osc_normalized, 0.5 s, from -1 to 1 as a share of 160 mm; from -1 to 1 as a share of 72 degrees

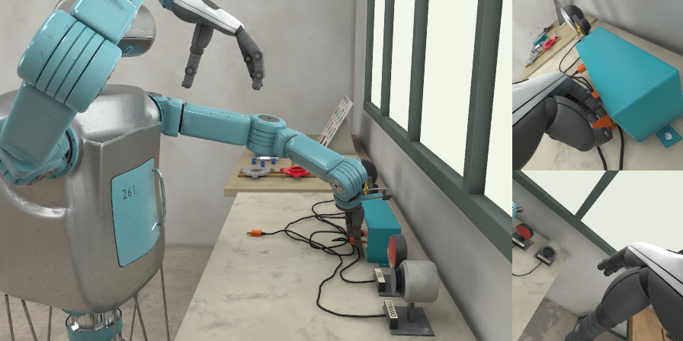R 377 -158 478, 0 0 -100, 100 0 0, 96, tips 15 -12 123, 21 106 124, 4 106 125. L 588 273 55, 12 5 -99, 16 -99 -3, 15, tips 14 -33 124, 21 -62 125, 4 -63 125. Base. Camera 616 -950 533, -22 95 -24, 97 22 -2

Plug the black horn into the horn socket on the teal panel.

[0.000, 0.000, 0.000, 0.000, 0.000, 0.000, -1.00, 0.000, 0.000, 0.000, 0.000, 0.000, 0.000, 0.000, 0.000, 0.000, 0.024, -0.016, 0.000, -0.001, -0.005, 0.021, 1.00, 0.042, -0.187, -0.170, -0.007, 0.142, -0.099, 0.004, 0.076, -0.041, 0.000, 0.000, 0.000]
